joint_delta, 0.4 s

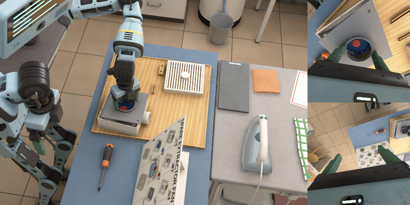R joints 27 137 29 92 142 -111 23, 329 -375 529, 0 0 -100, 0 100 0, 110. L joints 127 24 -112 113 -85 70 -139, 416 76 103, 0 1 -100, 71 71 1, 81. Torso joints 437. Base. Camera 686 -894 1434, -9 60 -80, 98 21 4

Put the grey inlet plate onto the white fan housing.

R500500500500500500500500 L499500503519497501484491 B500500500
